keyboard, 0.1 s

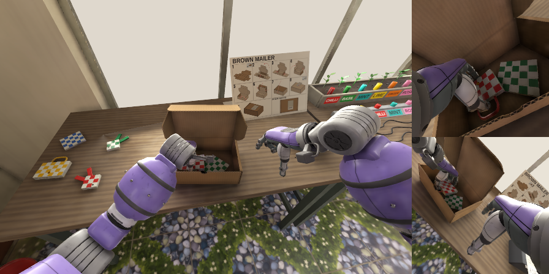R 191 389 300, 0 100 0, -43 0 90, 64, tips 15 -7 124, 15 101 125, 6 43 74, -10 40 66. L -55 511 373, 0 100 1, -1 1 -100, 42, tips 15 -8 124, 15 -86 125, 6 -45 63, -10 -43 56. Base. Head -1 45. Camera 531, 0 71 71, 100 0 0

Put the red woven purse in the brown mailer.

L> z4 thumb 0 2 0 index 0 -2 0
